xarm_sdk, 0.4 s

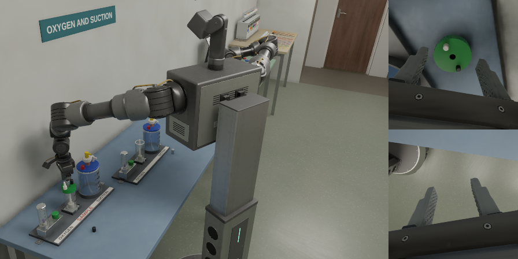R 358 -399 284, 0 0 -100, 75 -66 0, 52. L 538 450 37, 0 0 -100, 99 -11 0, 74. Base. Camera -844 939 1052, 65 -61 -46, -67 -74 6
right.set_servo_cartesian([358.3, -398.9, 283.8, -179.8, 0.2, 48.4])
right.set_gripper_position(403)
left.set_servo_cartesian([537.9, 450.5, 36.8, 179.9, 0.1, 83.5])
left.set_gripper_position(572)
base.move(0.0, 0.0, 0.0)

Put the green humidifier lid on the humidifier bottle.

right.set_servo_cartesian([358.5, -399.2, 283.6, -179.8, 0.2, 48.4])
left.set_servo_cartesian([537.6, 449.9, 16.4, 179.8, 0.1, 83.5])
